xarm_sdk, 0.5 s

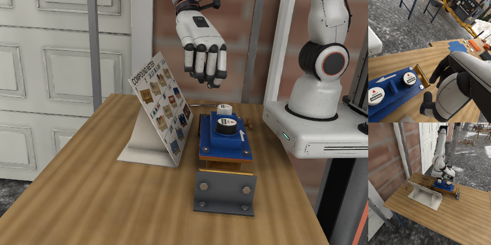R 458 127 265, -1 0 -100, -34 94 0, 13, tips 24 42 154, 24 92 157, 9 61 105, -14 57 94, -30 56 85. Base. Camera 629 937 516, -14 -91 -40, -99 12 6
arm.set_servo_cartesian([458.4, 126.8, 264.7, -179.9, -0.4, -160.1])
arm.set_gripper_position(81)
arm.move_thumb(24.3, 42.2, 154.5)
arm.move_index(24.4, 91.6, 156.6)
arm.move_middle(8.9, 61.4, 104.7)
arm.move_ring(-14.0, 57.1, 93.9)
arm.move_little(-29.8, 55.7, 84.5)
base.move(0.0, 0.0, 0.0)

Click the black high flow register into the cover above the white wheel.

finish()
